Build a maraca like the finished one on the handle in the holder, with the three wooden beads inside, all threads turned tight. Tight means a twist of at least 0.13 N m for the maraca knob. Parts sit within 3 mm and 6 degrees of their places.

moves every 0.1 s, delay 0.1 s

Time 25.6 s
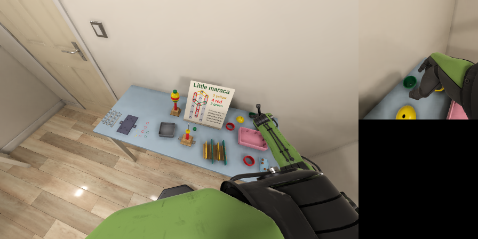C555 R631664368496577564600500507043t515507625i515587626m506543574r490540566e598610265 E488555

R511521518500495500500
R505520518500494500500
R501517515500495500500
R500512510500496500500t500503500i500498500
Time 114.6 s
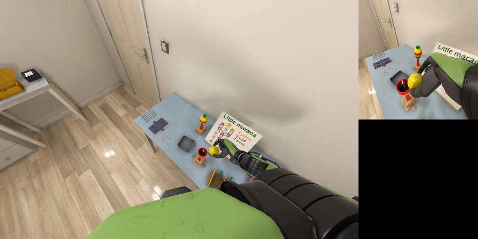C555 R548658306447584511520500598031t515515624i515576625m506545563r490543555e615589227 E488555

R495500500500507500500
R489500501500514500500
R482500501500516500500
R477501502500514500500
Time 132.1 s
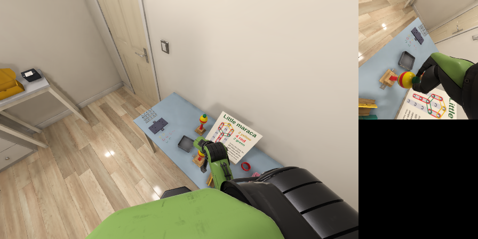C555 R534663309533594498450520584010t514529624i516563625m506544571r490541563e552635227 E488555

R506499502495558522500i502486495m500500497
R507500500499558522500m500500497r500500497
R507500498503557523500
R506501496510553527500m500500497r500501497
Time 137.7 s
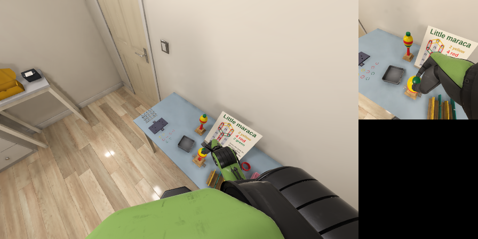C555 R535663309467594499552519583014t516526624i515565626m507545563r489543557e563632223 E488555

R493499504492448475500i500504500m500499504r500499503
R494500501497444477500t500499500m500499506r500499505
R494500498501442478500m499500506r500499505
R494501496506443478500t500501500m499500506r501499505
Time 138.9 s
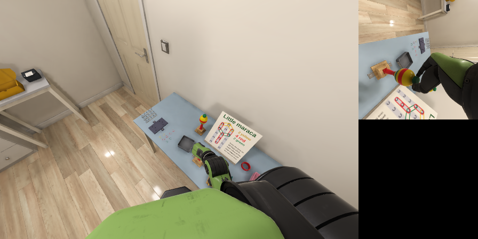C555 R533663308546576545417520551012t515528625i515564626m506543574r490541566e549630208 E488555

R502498508478537519500t502513496i502487496m500500497r500500497
R503497508479549523500t502517495i502485495
R504498507483554523500t503517495m500500497r500500497
R505499504489556522500m500500497r500500497
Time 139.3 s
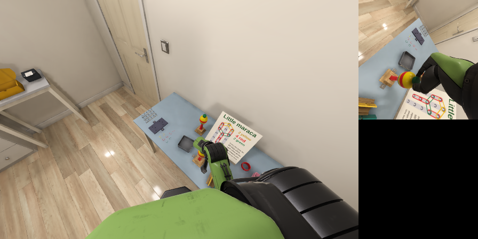C555 R534663309534594499448519583010t515529624i515563625m506544571r490541563e552635226 E488555

R506499502494558521500m500500497
R507499500499558522500m500500497r500500497
R507500499504557523500t502514496i502487496m500500497
R506501496510553526500t502516496i502485496m500500497r500501497
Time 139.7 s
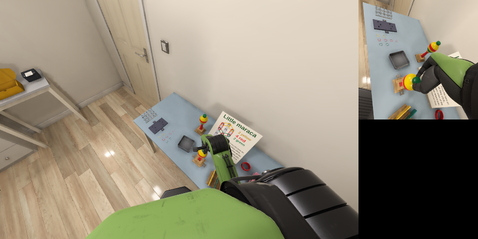C555 R534663309492598481519520596010t515529624i515563625m507544567r490541560e559634228 E488555

R506502494515548530500m500500497r500501497
R505501494513533523500m500500497
R502501497507515512500i503485495m500501498r500501498
Rt503515496
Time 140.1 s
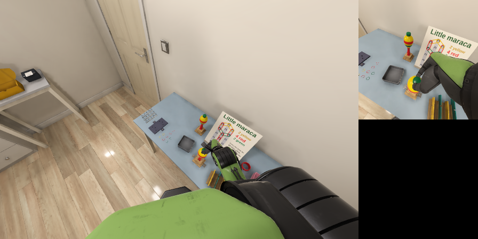C555 R535663308456589511562521575010t514529624i515563626m507544564r490542557e569628216 E488555

Rt503510498i502490497m500501499r499501499
Rt502507498i500494498
R500500499m500500501r500500501
hold
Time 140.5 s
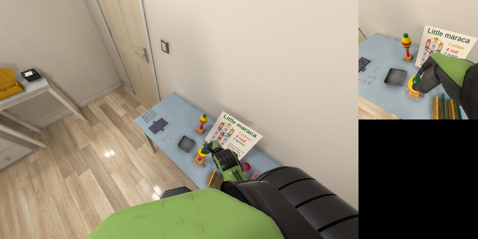C555 R535663308455589513563521575011t516528624i515563626m507545563r489543556e569627215 E488555

hold
R499500501497497497500t501507498
R498499502494492492500t500503499i500497499
R496499504490479484500t500499500i500501500
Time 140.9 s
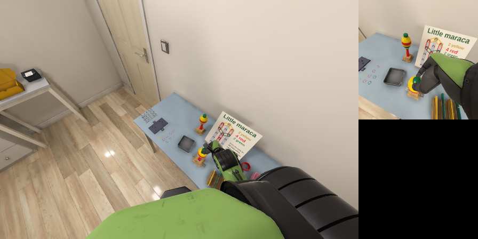C555 R535663308459591507560521577011t515528624i515564625m507545564r490543556e567629218 E488555

R495499505488465477500t500498500i500502500
R493499505489453475500t500497500i500503500
R493500503493446476500t500496500i500504500
R493500500498443477500i500503500
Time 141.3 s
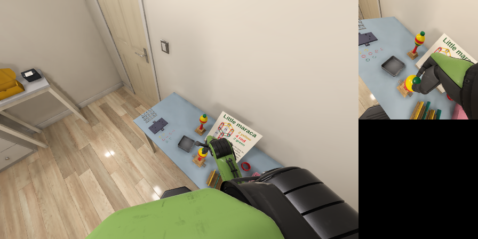C555 R534663309491598481521520596015t516525624i515566625m507545564r490543556e557635229 E488555

R494500497503442478500t500499500i500502500m500499503r500499503
R495501495507443478500i500501500m500499506r500499505
R495502494512445478500m500499507r500499505
R496502493518449478500m500500503r500499505
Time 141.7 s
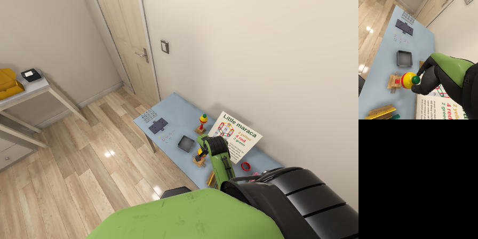C555 R534663309533594497450520584018t516524624i515569626m507544568r490542560e551635223 E488555

R497502492522455478500t499504500i500495500m500500505r500499505
R498502493520468483500
R499501496513482489500t500504500i500494500
R500500500502497498500t500504500i500494500
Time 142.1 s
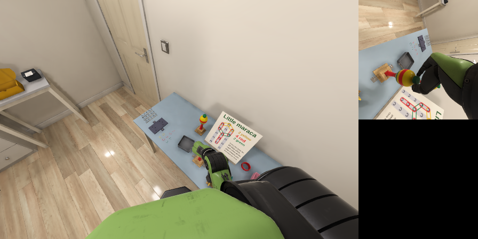C555 R533663308546577544417520552013t515527624i515565626m507543574r490540566e549629207 E488555

R500499504492509506500t500504500i500499500
R501498507483526515500t500505499i501494498
R502498508478541521500t501510497i502488496m500500497r500500497
R504498508479551523500t503515495i503483494
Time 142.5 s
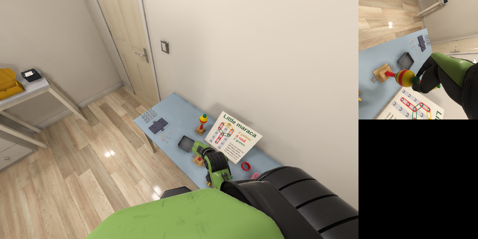C555 R534663308543587523427519566011t514528624i515563626m507544574r490540566e550633219 E488555

R504498506485555522500i502485495m500500497r500500497
R505499504491557522500t503516495i502485495m500500497r500500497
R506499501496557521500m500500497
R507500499500557522500m500500497r500500497
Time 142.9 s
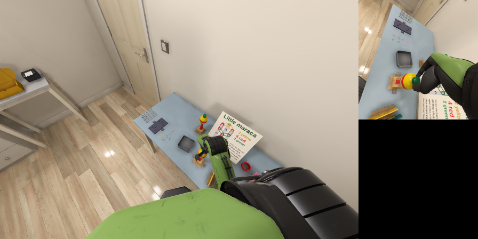C555 R534663309506598480497520598010t515528624i515562625m507544569r490541561e556635230 E488555

R507500497505556524500
R506501496511552527500m500500497r500501497
R506502494515544529500
R504501495512527520500t502515496m500500497r500501498
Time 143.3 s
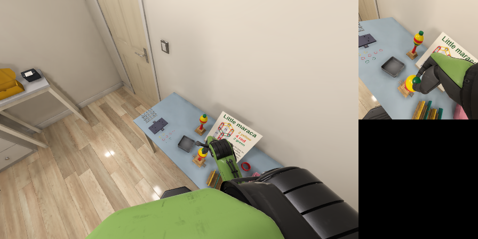C555 R535663308462592504557520580010t515529624i515562625m507544566r490541558e566630218 E488555

R502500498505511509500
Rt502513497i502487497m500501498r500501499
Rt502509498i501492498m499501498r500501499
Rt502507499i501494499
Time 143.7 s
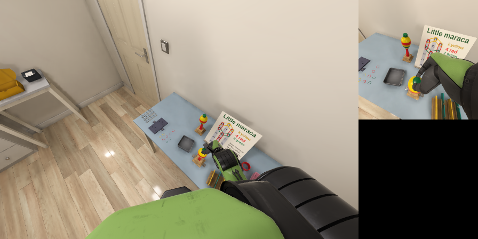C555 R535663308456589512563521575010t515528624i515562626m507544564r490542557e569627215 E488555

Rm499500500
Rm500500501r500500501
Ri501493498
R499501500t501506498i501494498
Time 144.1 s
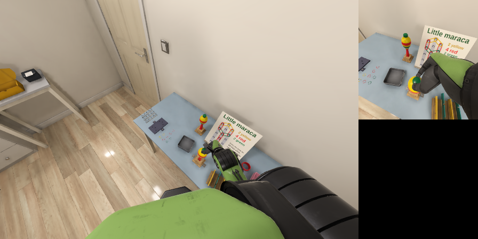C555 R535663308456589512563521575011t515528624i515563626m506545564r490543557e569628215 E488555

R498501501498497497500t500502499i500498499r500500499
R498500501495493493500t500499500i500501500m500500499r500500499
R497499503491481485500t500498500i500502500
R495499505488466478500t500497500i500503500
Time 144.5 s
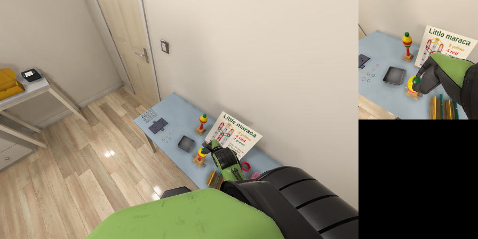C555 R535663309464593501555520581013t515526624i516564626m506545563r490543556e565630220 E488555

R493499505489454475500t500496500i500504500
R493500504493447476500t500497500i500505500m500499505r500499504
R494500500498443477500t500499500m500498507r500498506
R494500497502442478500t500501500i500501500m500499508r500498507
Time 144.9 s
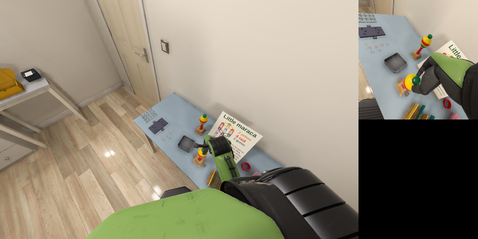C555 R534663309507598480495520598019t515523624i516570626m506543567r490541560e556635229 E488555

R494500495507443478500m500500506r500499505
R495501494511444478500m500501503r500500504
R496502494517448477500m500500502
R497503493522454478500t500503500i500496500m500500502
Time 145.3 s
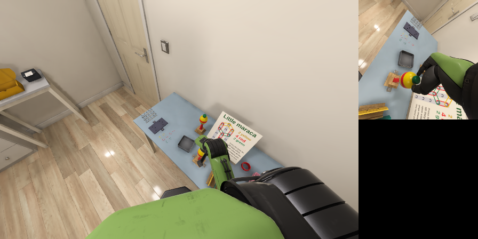C555 R534663308542590516432520571018t515524624i516570626m506543573r490540565e550633219 E488555

R498502493520467482500t500504500i500494500
R499501495514481489500t500504500i500494500
R500500499504496497500t500504500i500494500
R500500503493508505500t500499500i500498499
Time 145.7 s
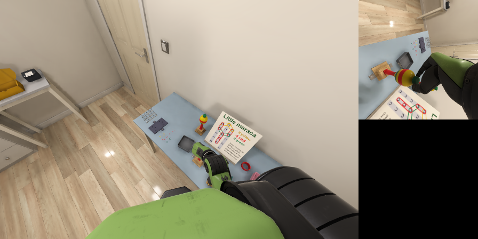C555 R533663308546575547416521550012t515527624i516565626m506543574r490541566e549629207 E488555

R501498507483524514500t500505499i500493498m500500499
R502498508477540520500t501512497i502488496m500500497r500500497
R503498508479550523500t502517495i502485495
R504498506485555523500m500500497r500500497
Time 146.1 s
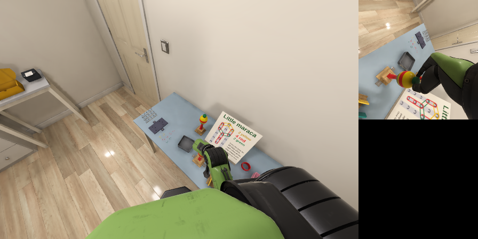C555 R534663309536593502444520581010t514528624i516562625m506543572r490541563e551635223 E488555

R506499504491557522500t503517495m500500497r500500497
R506499502495557521500m500500497
R506500500500557522500m500500497r500500497
R507500498504557524500
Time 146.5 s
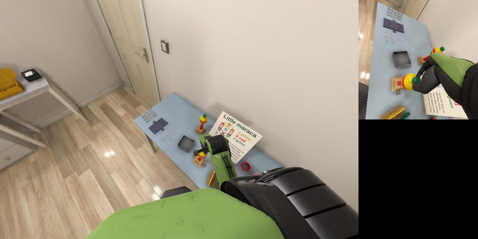C555 R534663309496598480513520597010t515528624i515562625m507544568r490541560e557635229 E488555

R506501495511552527500m500500497r500501497
R506502494515545529500
R504501495512529521500t502515496m500500497r500501498
R502501498505512510500
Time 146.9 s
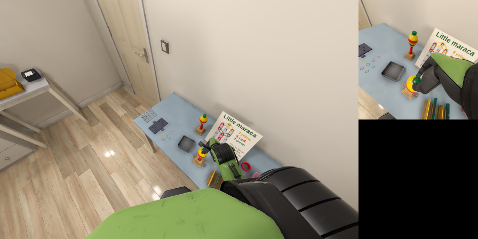C555 R535663308459591508560520577010t515528624i515562625m507544566r490542557e568628216 E488555

Rt502514496i502488496m500501498r500501499
Rt502509498i501493498m500501498r500501499
Rt502507499i501494499m500501499
Rt502508498i501493498
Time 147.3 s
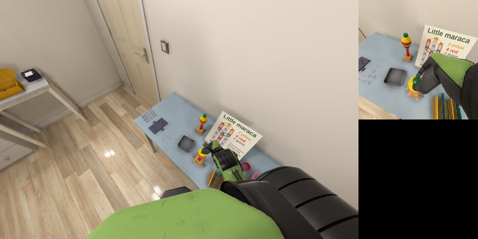C555 R535663308456589512563521575011t515528624i515563625m507545563r490543556e569628215 E488555

Rt501508498
R500500500499499499500t500504499i500496499
R499500501497496496500t500501500i500499500
R497500503494487490500t500499500i500502500
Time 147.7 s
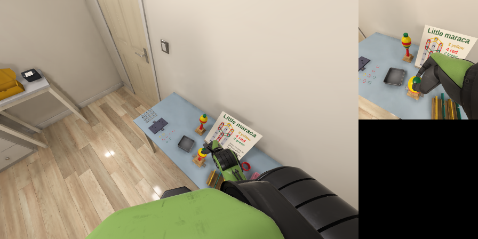C555 R535663308457590511562521576012t515527624i515563625m507545563r490543556e568628216 E488555

R495499504489473481500t500498500i500503500
R494499505488460476500t500496500i500504500
R494499505491450475500
R494500502495445476500t500499500i500503500m500499503r500499502
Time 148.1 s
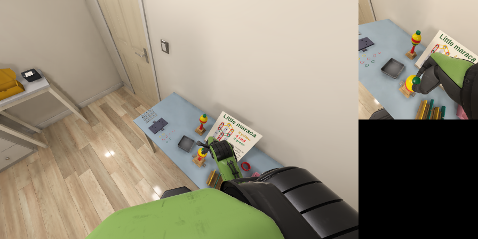C555 R534663309489598482523520595018t515524624i515567625m507545563r490543556e559634228 E488555

R494500499500442477500m500499505r500499505
R494500496504442478500m500500506r500498506
R494501494509443478500m500500506r500498506
R495501494514446478500m500500502r500499505
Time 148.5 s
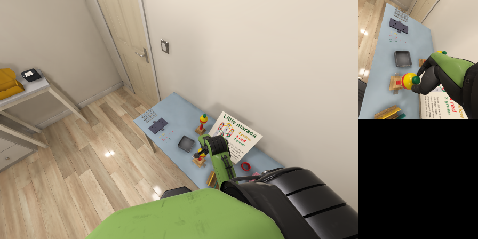C555 R534663309533594497451520585018t515524624i515569625m507544569r490540562e552635225 E488555

R496502493520451477500m499500502
R498503492522460480500t500505500i500495500m499500504r500500502
R499502493518474485500
R499500497509489493500t500505500i500495500
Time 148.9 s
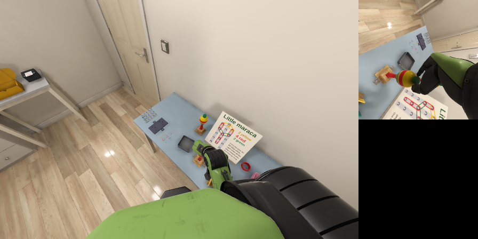C555 R533664308546577544417520552013t515527624i515566626m506544573r490540566e549629207 E488555

R499500502498502501500t500504500i500494500
R501499506488516509500t500502499i500496499
R502498508480532517500t500508498i501491497m500500498r500500498
R503498508478545522500t502515495i502487495m500500497r500500497
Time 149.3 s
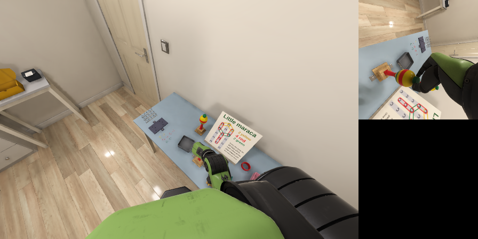C555 R534663308545584531422519560011t515528625i515564626m506544574r490540566e550632216 E488555

R504498507482553523500t502517495i502486495m500500497r500500497
R504498505487556523500t503517495m500500497r500500497
R505499503493557522500m500500497r500500497
R506499501498557522500m500500497r500500497
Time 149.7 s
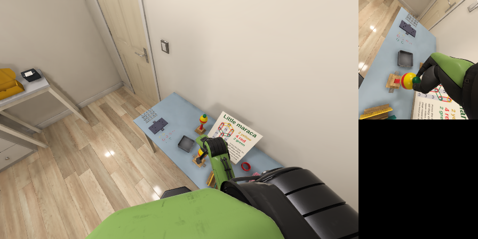C555 R534663309518597484476520595010t514529624i515563625m506544570r490540562e554635229 E488555

R507500499502557523500m500500497r500501497
R506501497507555525500
R506502495513550529500m500500497r500501497
R506501494514538526500
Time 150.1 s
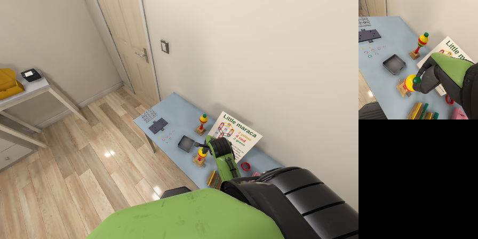C555 R535663309467594498551519584010t515529624i515563625m506544567r490541558e564631221 E488555

R504501496509520516500m500500497r500501498
hold
Rt502511497i501491497m500501498r500502499
R499500501t502507499i501495499
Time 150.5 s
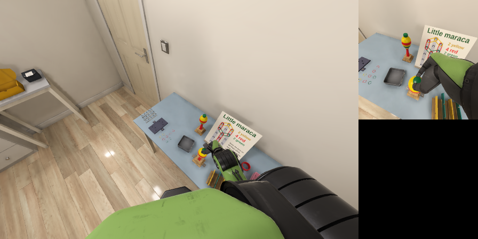C555 R535663308455589513563521575010t515529624i515563625m506545564r490543556e569627215 E488555

hold
Ri501494499m500500501r500499501
hold
hold
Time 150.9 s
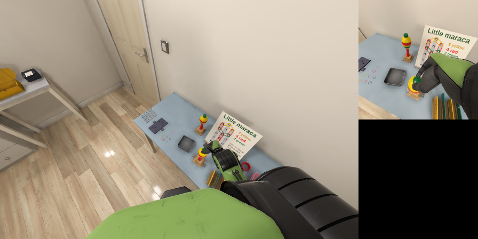C555 R535663308455589513562521575011t516529624i515564625m506545563r490543556e569627215 E488555

R499500501497497497500t500504499i500496499
R498500502494492492500t500501500i500499500r500501500
R496500504490479484500t500499500i500501500m500500499
R495499505488465478500t500498500i500503500
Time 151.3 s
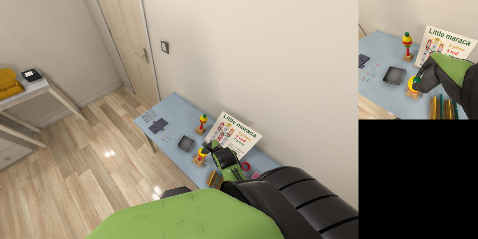C555 R535663309465594500554520582012t516528625i515565626m506545564r490543556e565631221 E488555

R494499504489453475500t499497500i500504500
R494500503493446476500t500497500
R494500500498443477500m500499503r500499502
R494500497503443479500m500499506r500498504
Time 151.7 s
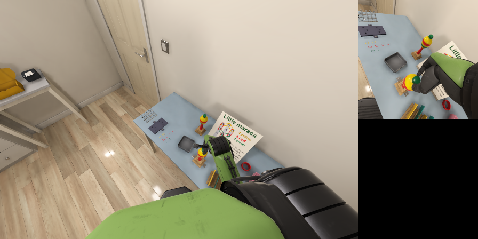C555 R534663309503598480503520598017t515525625i515569626m506545563r490543556e556635229 E488555

R494500495507443479500t500499500m500498507r500497506
R495501494512444478500r500498506
R496502494518448477500m500499504r500499505
R497503492522455478500t500505500i500495500m500501504r500500504
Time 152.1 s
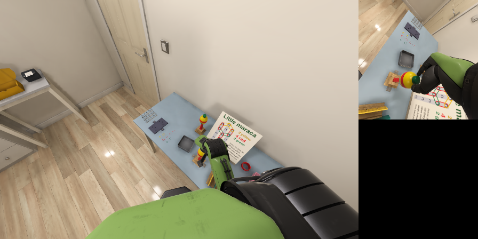C555 R534663308542589517431519570017t516524625i515569626m506542571r490540564e550633218 E488555

R498502493520468483500t500506500i500494500r500500502
R499501495513482489500t499506500i500494500m500501502
R500500500502497498500t499503500i500498500
R500499504492509506500t500506498i501493498r500500499
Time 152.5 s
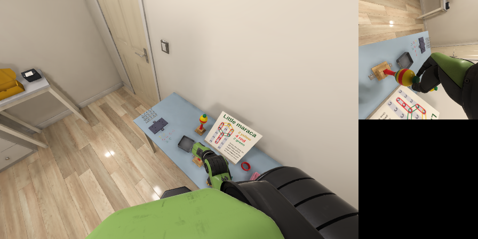C555 R533664308546575547416521550011t515529625i515566626m506543574r490540566e549629207 E488555

R501498508483526515500t501511496i502487496m500500497r500500497
R502498508478541521500t501516495i502483494
R504498507480551523500t502516495m500500497r500500497
R504498506485555522500t502516495m500500497r500500497
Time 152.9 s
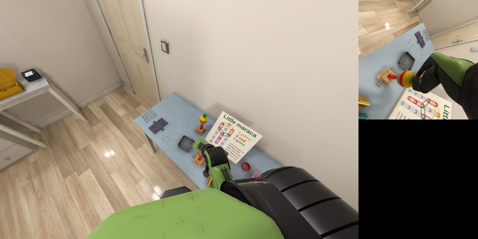C555 R534663309535594502445519582010t515529624i515563625m506544571r490540563e551635223 E488555

R505499504491557522500m500500497
R506499502496558522500m500500497r500500497
R507499499500557522500
R507500497504556524500t503516495m500500497r500501497
